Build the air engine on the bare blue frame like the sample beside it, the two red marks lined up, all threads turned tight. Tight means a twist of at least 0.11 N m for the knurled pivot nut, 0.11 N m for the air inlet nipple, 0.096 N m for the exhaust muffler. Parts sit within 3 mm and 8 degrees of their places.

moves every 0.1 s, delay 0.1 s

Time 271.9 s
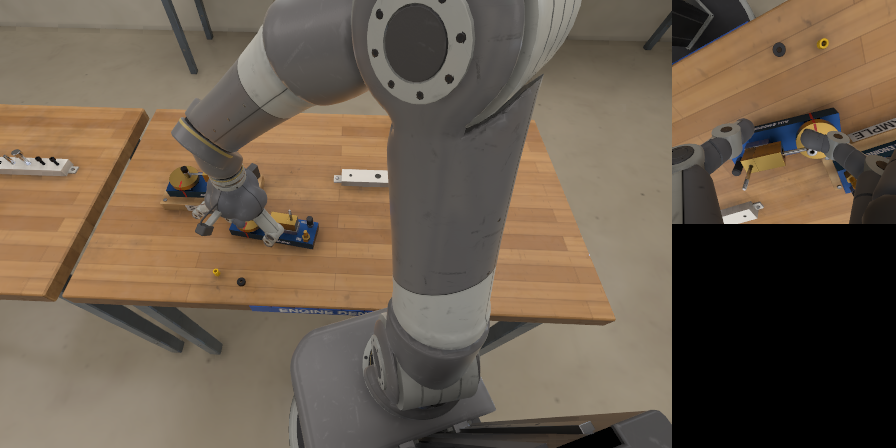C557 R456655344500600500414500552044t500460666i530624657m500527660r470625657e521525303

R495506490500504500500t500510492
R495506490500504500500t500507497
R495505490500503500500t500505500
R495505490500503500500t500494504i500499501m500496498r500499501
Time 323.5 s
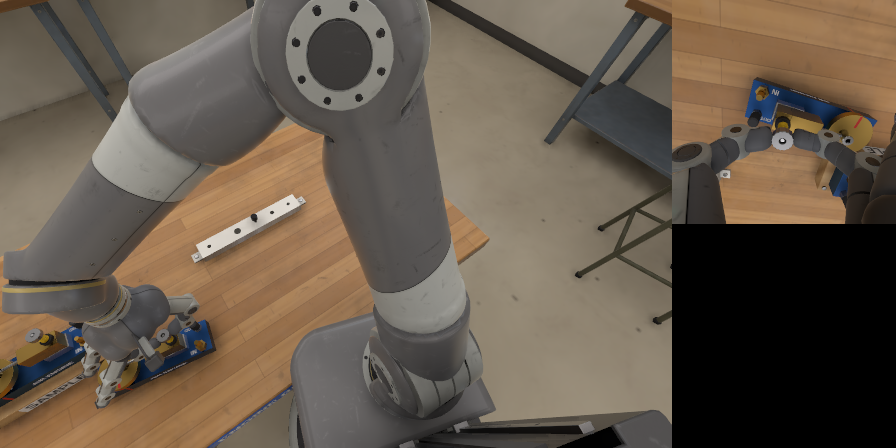C557 R425656289500600500408500460018t500477658i530618663m500518660r470618663e504529304

R500499501500552500500i500492506r500492506
R500500501500553500500i500492506r500492505
R500499500500552500500i500492505m500492497r500492505
R500499501500552500500i500496502r500492505
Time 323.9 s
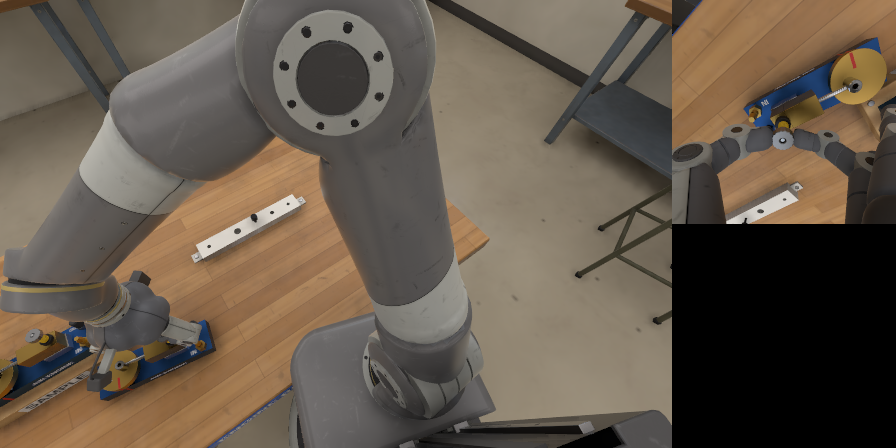C557 R425655290500600500408500539018t500477658i530608670m500518660r470608669e504527299

R500500501500552501500r500492505
R501500500500551501500i500496502r500492504
R501500500500550500500i500494503r500493503
R500500500500550500500i500493504m500492496r500495502
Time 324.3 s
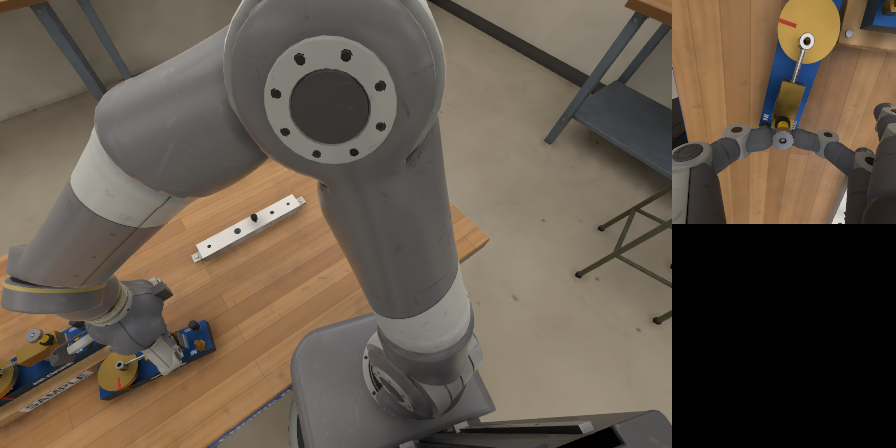C557 R425655290500600500454500589018t500477658i530605672m500518660r470599674e503526294

R500500500500550500500i500495503r500496502
R501500500500549500500i500495502
R501500500500550500500
R501500500500550500500
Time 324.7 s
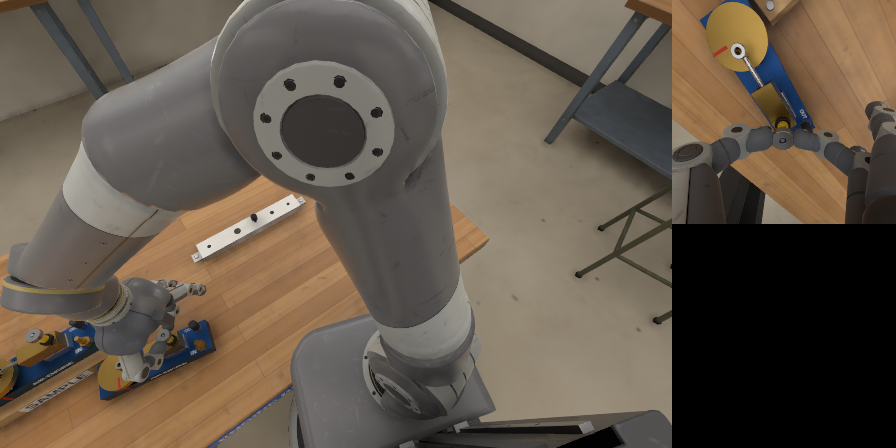C557 R425656290500600500530500595017t500477658i530597676m500518660r470595676e503525290

R501500500500550500500i500498501
R500500500500550500500
R500500500500546500500
R500500500500528500500
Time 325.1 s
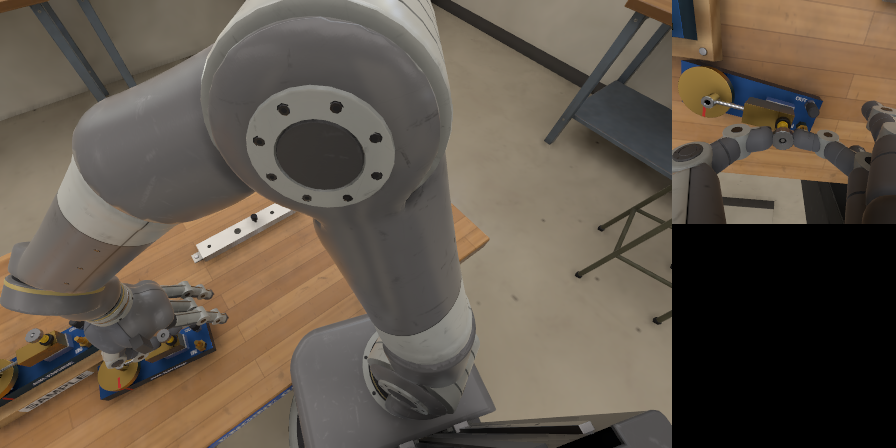C557 R426656290500600500588500548017t500477658i530595676m500518660r470594677e503525287

R500500500500509500500
hold
hold
R500500500500499500500t500502499m500496498
